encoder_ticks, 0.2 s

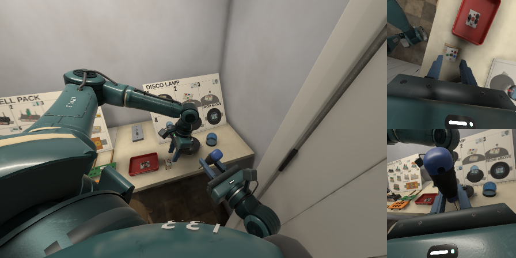R joints 6 9 -50 119 36 -28 -22, 345 154 140, 41 91 0, 91 -41 0, 27. L joints 98 58 -116 113 93 -92 22, 345 313 56, -30 23 -93, 53 85 4, 40. Torso joints 408. Base. Head 33 40. Camera 101 46 495, 64 42 -64, 55 -83 0
2115,2147,1480,3402,2453,1731,1801,27,3165,2713,725,3336,3102,1002,2300,40,408,0,0,2048,2428,2504

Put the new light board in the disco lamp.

2116,2148,1480,3401,2455,1732,1801,0,3148,2713,720,3335,3086,1019,2299,40,408,0,0,2048,2428,2504
